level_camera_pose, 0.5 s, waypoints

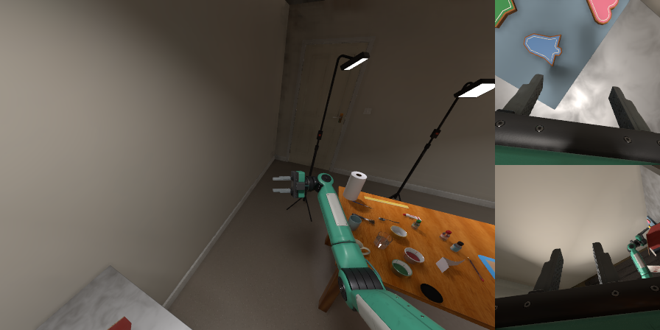R 123 449 568, -100 1 -4, 2 90 -43, 40. L -776 793 -97, -26 96 3, 3 -2 100, 88. Base. Camera 1752, 0 52 85, 100 0 0
R531612392400501496502590457040 L306698226474596503503498600088 B500500500

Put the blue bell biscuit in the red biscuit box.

R531612392400501496502591458040 L294706213474597495483500599092
